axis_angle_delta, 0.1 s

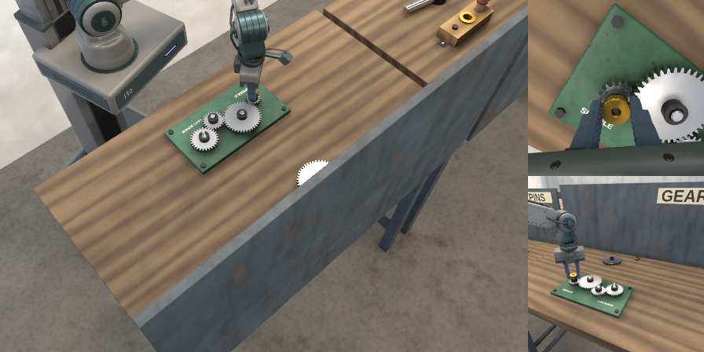R 504 80 65, 0 1 -100, 40 -92 -1, 28. Camera 1015 -685 1132, -27 44 -85, 85 53 0

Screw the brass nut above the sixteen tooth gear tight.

position: -0.1 0.0 -0.1; rotation: 0.00 0.02 -1.00 30.5; gripper: 0.0
